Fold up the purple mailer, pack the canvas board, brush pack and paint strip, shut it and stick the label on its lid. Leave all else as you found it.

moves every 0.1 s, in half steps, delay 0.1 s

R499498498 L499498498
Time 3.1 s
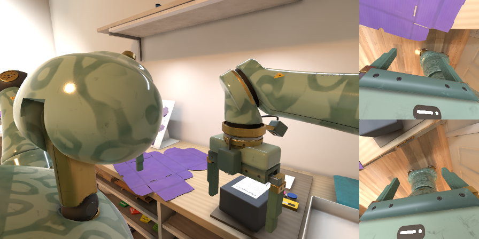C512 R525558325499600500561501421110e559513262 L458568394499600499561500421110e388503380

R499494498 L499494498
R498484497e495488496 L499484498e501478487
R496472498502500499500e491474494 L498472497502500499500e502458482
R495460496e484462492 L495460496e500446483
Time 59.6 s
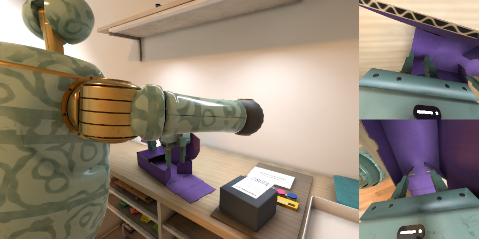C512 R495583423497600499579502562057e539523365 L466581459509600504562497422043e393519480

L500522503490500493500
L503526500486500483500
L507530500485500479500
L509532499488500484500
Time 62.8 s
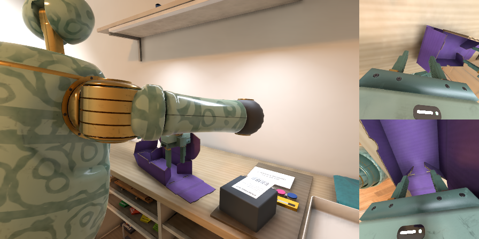C512 R495583423498600499579502562057e539523365 L452573475518595477559470425054e369521483

L514534485497500500500
L520516476495500496500
L523504471494500495500
L529498465493500493500
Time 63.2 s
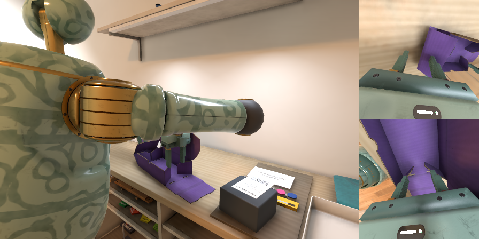C512 R495583423498600499579502562057e539523365 L455581471520595474559467426054e371526482

L532500462493500493500
L535504463496498491500
L535510470502496489500
L533514477509494489500
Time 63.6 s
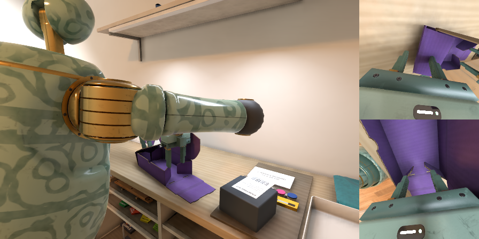C512 R495583423498600499579502562057e539523365 L460581465525592471557462428054e374528482

L527514483512494489500
L516508491510496493500
L505504497503498498500
hold
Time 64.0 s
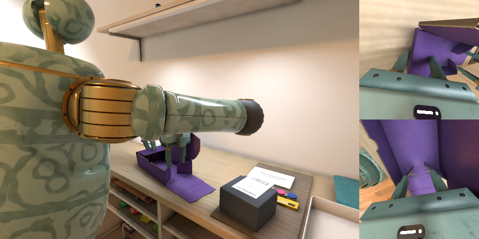C512 R495583423498600499579502562057e539523365 L465583461533592478557462427054e375530481

hold
L502498499496500498484
L503494498495500496500
L509496491
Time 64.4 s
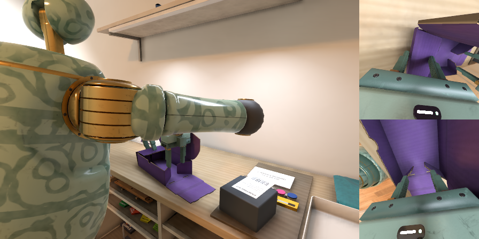C512 R495583423498600499579502562057e539523365 L465583460534591476557460428039e375531481

L513502488500500497500
L515512494514494495500
L516520506530490493500
L517522510537490490500
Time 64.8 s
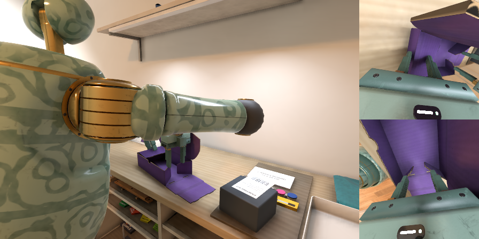C512 R495583423498600499579502562057e539523365 L468584459537591483558463427038e376532481

L517520510537490490500
L517522510537490490500
L518522512538492488500
L515522514538494488500
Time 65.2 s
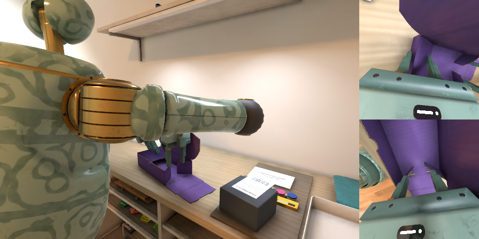C512 R495583423498600499579502562057e539523365 L470587461543590507560477424039e378534480

L512520516539496489500
L505516524539498489500
L501512529536498489500
L499508523524498493500
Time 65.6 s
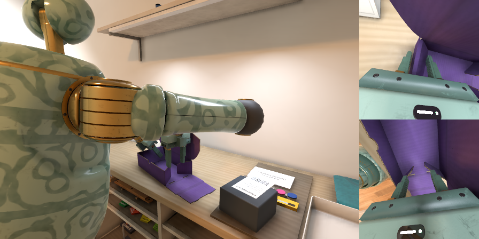C512 R495583423498600500579502562057e539523365 L473591464550580532561493421038e380540478

hold
hold
hold
L499504508501498502461
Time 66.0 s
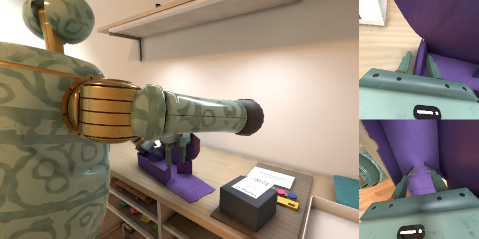C512 R495583423498600500579502562057e539523365 L473591466554574540561498421039e379542477

hold
hold
hold
hold
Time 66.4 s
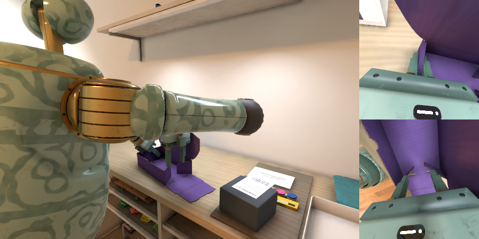C512 R494583423497600499579502562057e539523365 L472591467554574540561498421009e379542477

hold
hold
L502508503500498503500
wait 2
L502508503500498503509
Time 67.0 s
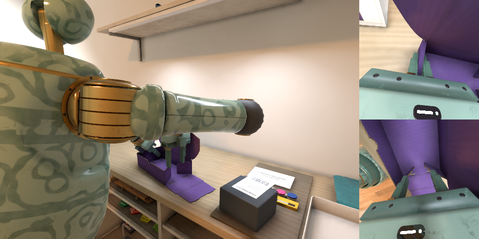C512 R495583423497600499579503562057e539523365 L472591467554574541561499421009e379542478

hold
L502516503
L502526503498498501509
L502532503
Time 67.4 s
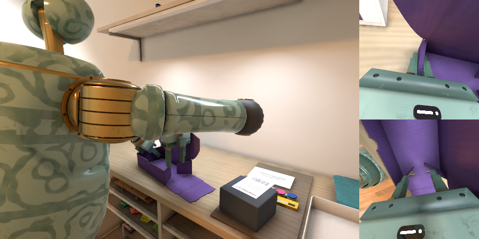C512 R495583423497600499579503562057e539523365 L472592467553574541561500421010e379542477

L502534503
L502534503
L503534505
hold
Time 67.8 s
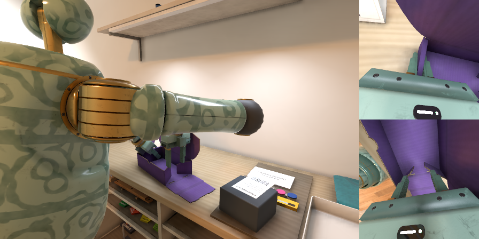C512 R495583423497600500579502562057e539523365 L472594466551576539561500421010e380542477

hold
L505532507505498494534
L505534507
L503536505
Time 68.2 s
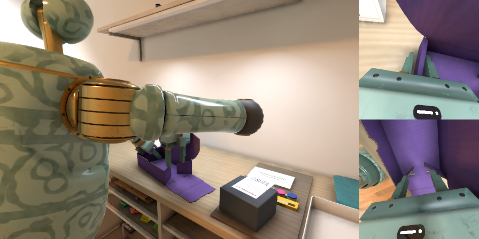C512 R495583423497600500579502562057e539523365 L472594466551576539562500421042e380543477

hold
L505536507
L505536507
L505536507
L505532507
L505512507
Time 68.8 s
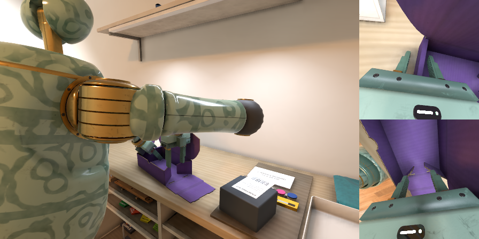C512 R495583423497600500579502562057e539523365 L472594466550577539562500421044e380543477

L505490507
L506486505
hold
hold
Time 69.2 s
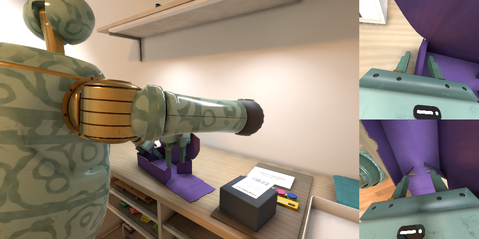C512 R495583423497600499579502562057e539523365 L472593467551576540562500422044e380543477

hold
L489494491482500520500e511470509
L475490479466500542500e528446515
L470484472458500552500e538438515
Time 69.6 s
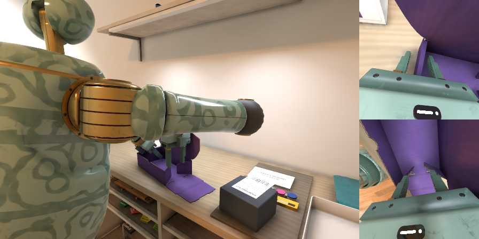C512 R495583423497600499579502562057e539523365 L471592466548579538562499422044e380541478

L468484469457500553500
L466480470455500554500
L469480471457502550500
L480486480473502531500
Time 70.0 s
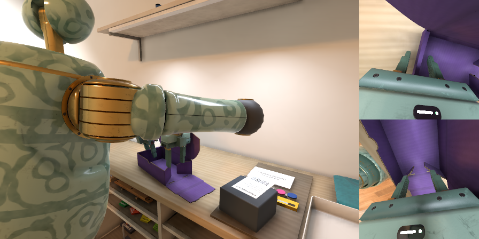C512 R495583423497600500579502562057e539523365 L463588460510599508562500422044e391527480

L494492492489500513500
L499498498
hold
hold
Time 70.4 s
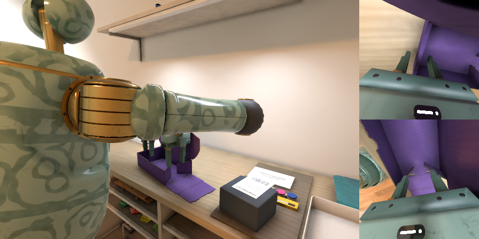C512 R495583423497600500579502562057e539523365 L461587459500600500562500422044e392526480

hold
L502500499
L502498499
hold
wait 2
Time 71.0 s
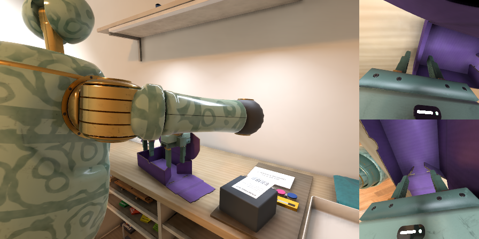C512 R495583423497600500579502562057e539523365 L461586458500600500562500422044e392525480

L502502499500500500460
L502502499500500500460
L502500499500500500460
L501500502500500500486
hold
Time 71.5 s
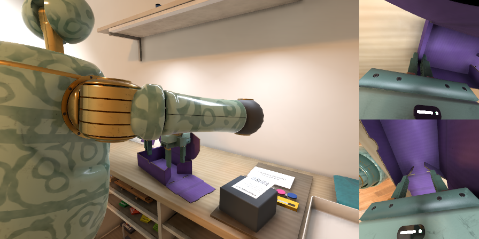C512 R495583423498600499578502562057e539523365 L461587459500600500562500421009e392526480

hold
R500508490
R498486487
R510476476497516500500 L497500502500496500500
R530478463499546498500 L483500507500490500500
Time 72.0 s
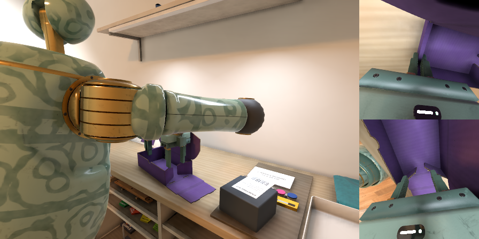C512 R495582421498600499579503562058e540522365 L462587458500600500562500421009e392526480

R547490452500566500500 L473500510500488500500
R554496449500574500500 L471500511500488500500
R555498450500574500500 L471500511500488500500
R558502454499576498500 L470500514500486500500
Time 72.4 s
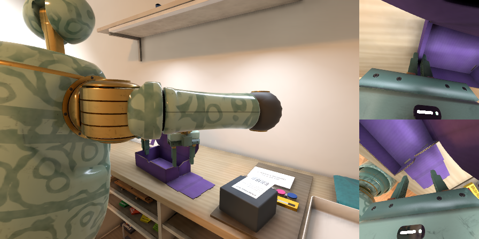C512 R503579413498600500597502525058e544517353 L457587460500600500567500426009e388525481

R558508464499574498500 L472500513500486500500
R559520475497574500500 L471500511498486501500
R560530484500574500500 L477500509498490501500
R560538491500574500500
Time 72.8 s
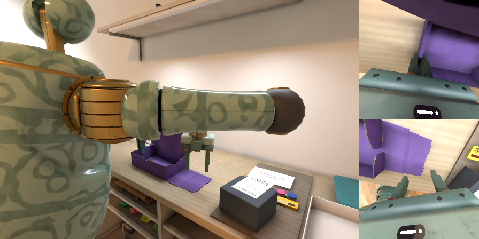C512 R517581405498600500593502463058e547516338 L451587463500600500575500434009e380524482

R549532497500558500500
R524514500499528498500
R504502499
hold
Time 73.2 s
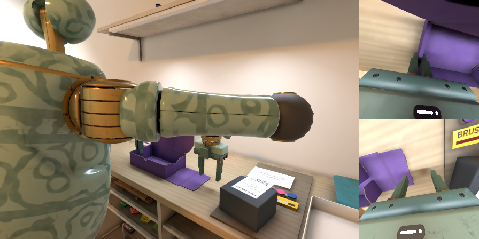C512 R526587404499600500576501435058e547517335 L450587464500600500576500435009e380524482

hold
hold
hold
R497500500 L496500498
hold
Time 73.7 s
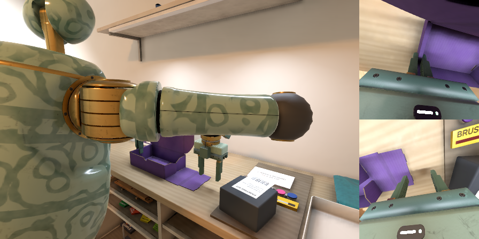C512 R525586404499600500576501435058e547517336 L450587464500600500576500435009e380524482

R497498500
hold
hold
R506516498500500500496 L500506500
R512534496 L500510500
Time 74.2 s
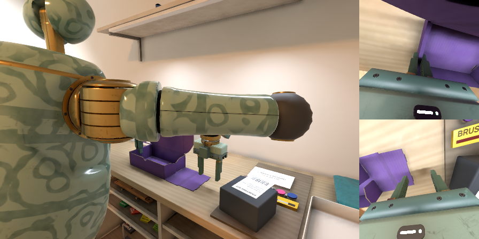C512 R525587404499600500576501435058e547517336 L450587464500600500576500435009e380524482

R515542494502502499500 L499512498
R516540496
R508536501
R501532504
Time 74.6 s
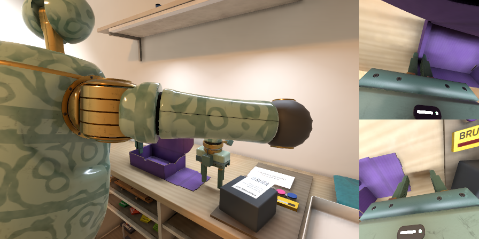C512 R528594403500600501576501434054e547521335 L450587464500600500576500435009e380524482

R488520511
R482506516
R482502516
R489498508
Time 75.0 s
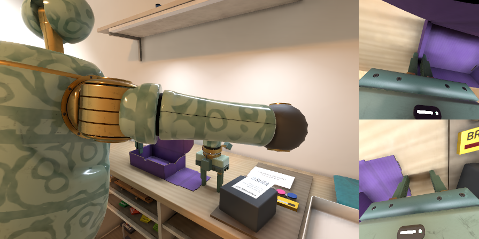C512 R527598404501600500575500434053e546523337 L450587464500600500576500435009e380524482

R490492507
R490484507501500502500
R490472507
R489466508
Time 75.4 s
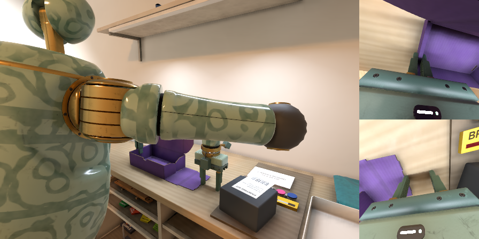C512 R527596404501600500575499434053e546522338 L450587464500600500576501435009e380524482

R483462514
R477464519
R469474525
R462488530503500505500
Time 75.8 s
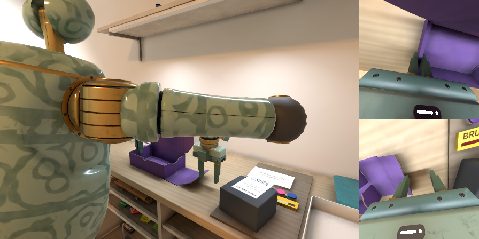C512 R525589406501600500575499434052e547519339 L449587464500600501576501435009e380524482

R458504535509500513500
R455514537516500523500
R461496535522500524500
R463472531521500522500
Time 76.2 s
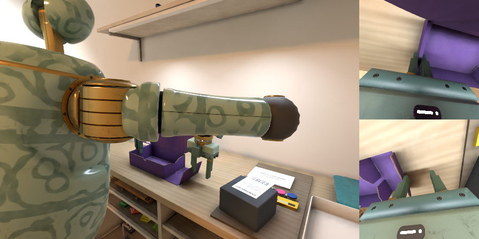C512 R517588413493600506575509435054e546520343 L449587464500600500576500435009e380524482

R462466532516500518500
R458470535514500517500
R460478536512500513500
R463486534511500512500
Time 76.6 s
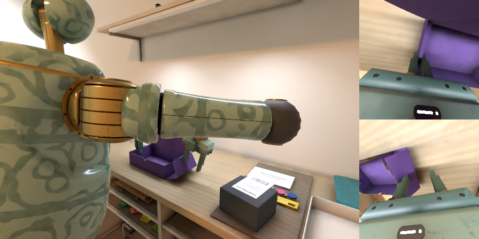C512 R509582419479596519573528437054e546521342 L449587464500600500576501435009e380524482

R463492534508500511500
R463498534507500507500
R466504534508502501500
R468508535510504497500
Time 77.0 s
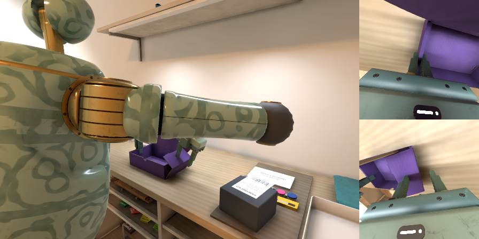C512 R501580426472593525570537439054e545523347 L449587464500600500576501435009e380524482

R476512532511506492500
R485514528512508489500
R493512517509506491500
hold
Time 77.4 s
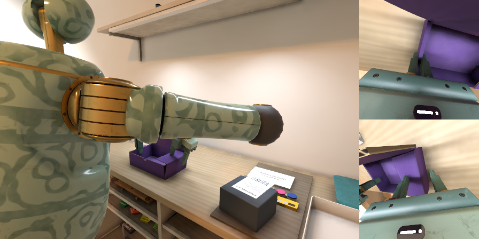C512 R496582433479592534570539439054e543525352 L449587464500600500576500435009e380524482

hold
hold
R493500507501500502484
R488502514504500502500
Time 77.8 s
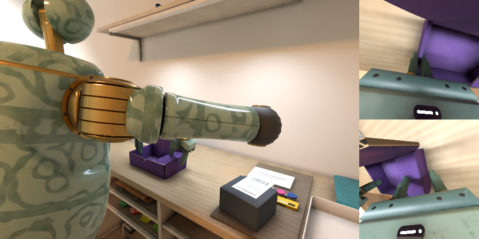C512 R495583434479591535570539440053e543526353 L449587464500600500576500435009e380524482

R493510517505504489500
R503516518507510473500
R510518517509512464500
R512520516509510461500
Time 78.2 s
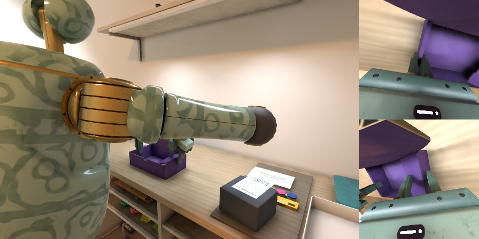C512 R494584437488591539571535439038e542526356 L449587464500600500576501435009e380524482

R512520516511508460500
R512520516511508460500
R515520514511506460497
R518520512509506461509
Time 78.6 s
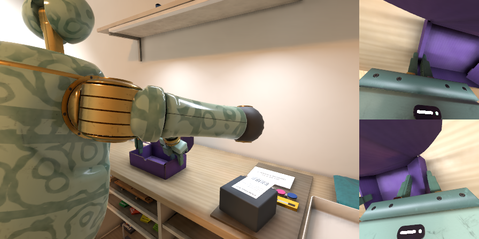C512 R497588440520587546575517436038e537528367 L449587464500600500576500435009e380524482

R525518507509504461500
R529512499510502463500
R522506496508500477500
hold
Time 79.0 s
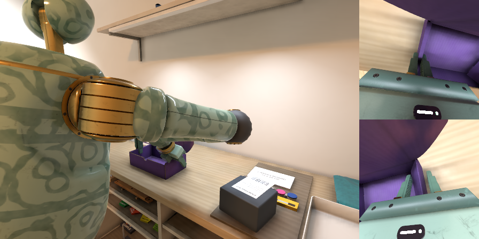C512 R500591441540576551576503435039e534531371 L450587464500600500576500435009e380524482

hold
hold
hold
hold
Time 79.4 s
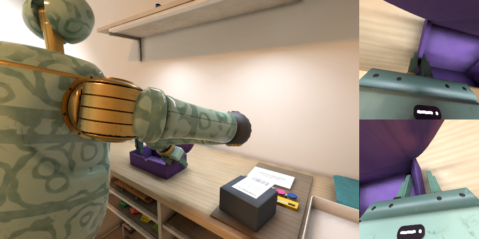C512 R501591441543574552576502435038e534532370 L450587464500600500576500435009e380524482

hold
R507502500499502498462
hold
R507502500
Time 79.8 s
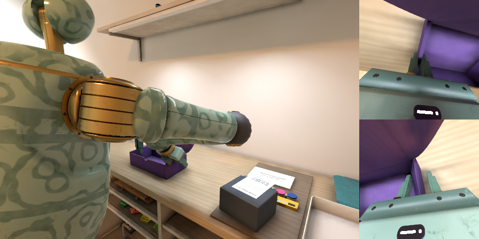C512 R501591441543574552576502435028e534532370 L450587463501600499576499435009e380524482

hold
R503500500499502498500
hold
hold
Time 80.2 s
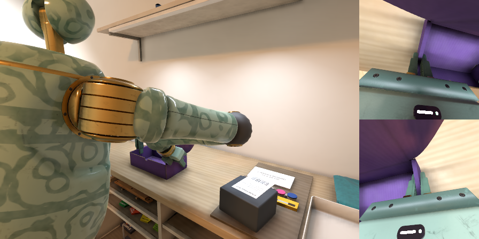C512 R502592441543574552577500436009e534532370 L450587464500600500576499435009e380524482

hold
hold
hold
hold
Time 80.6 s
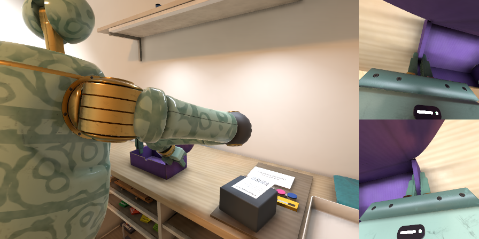C512 R502592440543574551577500436008e534532370 L450587464500600500576499435009e380524482

hold
hold
R501498502501504502509
R501500502
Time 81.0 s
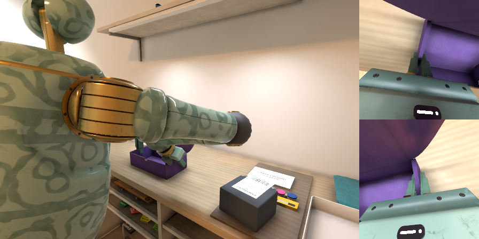C512 R502592440543574551577499436008e534532370 L450587464500600500576499435009e380524482

R501510502
R501522502500502500509e495506506
R501528502
R501532502
